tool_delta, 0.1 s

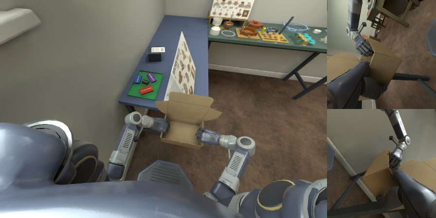R 222 662 218, -18 87 46, -96 -25 11, 4, tips 14 34 124, 20 52 124, 3 53 126, -14 54 122, -30 58 110. L 3 660 285, 25 87 43, -92 8 38, 3, tips 17 -37 124, 22 -56 124, 2 -54 126, -12 -53 122, -28 -58 108. Base. Head 12 57. Camera 1369, 0 84 54, 100 0 0

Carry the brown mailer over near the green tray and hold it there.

R503499505499500501496t505537481i499483491m501490495r501495498l501496499 L503501506499500499497t504463480i498515493m502511495r500505498l500500500 E500500
